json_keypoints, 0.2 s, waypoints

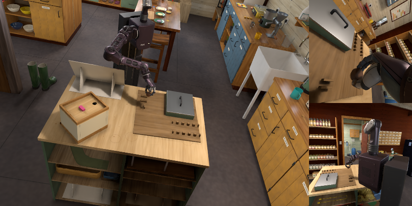R 544 -232 163, 18 -30 -94, 91 40 4, 31, tips 12 16 105, 20 59 105, 5 61 105, -9 36 47, -19 35 43. Base. Camera 1606 -1207 1327, -54 53 -65, 58 79 17
{"arm": {"points": [523.2, -196.4, 275.4, 520.8, -242.7, 161.7, 567.6, -222.0, 163.9], "thumb": [12.4, 16.2, 104.6], "index": [19.6, 59.4, 105.4], "middle": [5.4, 60.6, 105.3], "ring": [-8.9, 35.8, 46.7], "little": [-18.5, 35.4, 42.5]}, "base": [0.0, 0.0, 0.000]}

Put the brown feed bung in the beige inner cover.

{"arm": {"points": [519.1, -226.2, 307.3, 523.4, -269.4, 194.0, 557.0, -254.6, 195.5], "thumb": [13.9, 29.4, 101.5], "index": [18.8, 53.2, 104.2], "middle": [5.2, 53.7, 103.2], "ring": [-9.1, 36.0, 46.5], "little": [-18.0, 34.5, 43.3]}, "base": [0.1, -0.3, 0.000]}
